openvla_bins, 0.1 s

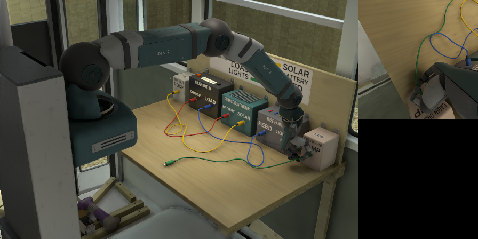R 414 129 1486, 71 69 12, -53 41 74, 0, tips 19 38 106, 19 53 108, 7 45 63. Base. Camera 806, 1 -90 -44

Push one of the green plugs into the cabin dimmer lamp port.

128 128 128 128 128 128 19 127 114 130 126 142 130 127 127 131 128 128 128
